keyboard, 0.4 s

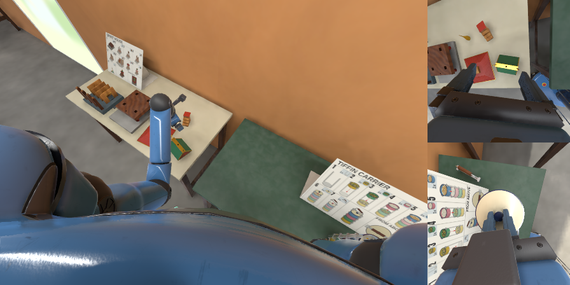R 697 666 -77, 36 93 -11, -28 -1 -96, 20. L -194 671 500, 0 93 35, 58 29 -76, 94. Base. Camera 965, 0 87 49, 100 0 0

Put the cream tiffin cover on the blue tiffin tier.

R> a37 f13 w72 q5 x20
